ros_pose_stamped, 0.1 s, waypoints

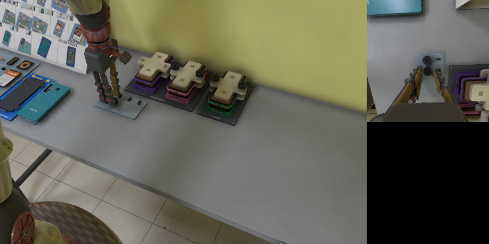R 532 284 45, 0 0 -100, 99 14 0, 32. Base. Camera 23 -338 744, 56 39 -73, 56 -83 -2
pose: {position: {x: 0.5320, y: 0.2839, z: 0.0447}, orientation: {x: -0.656, y: -0.755, z: -0.001, w: 0.001}}
gripper: {position: 0.0322}
base: {forward: 0.0000, left: 0.0000, turn_left: 0.000}

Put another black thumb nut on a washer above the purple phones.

pose: {position: {x: 0.5320, y: 0.2838, z: 0.0401}, orientation: {x: -0.656, y: -0.755, z: -0.001, w: 0.001}}
base: {forward: 0.0008, left: -0.0004, turn_left: 0.000}
